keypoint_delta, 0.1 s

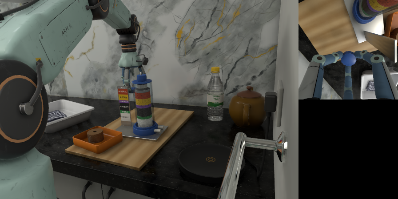R -85 219 942, 0 100 -1, -97 0 -24, 34, tips 0 -23 146, 22 13 146, -22 13 146. Base. Camera 369, -2 28 96, 100 7 0

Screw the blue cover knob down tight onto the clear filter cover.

R507454477484500504519500497t500508497i491495496m510494496
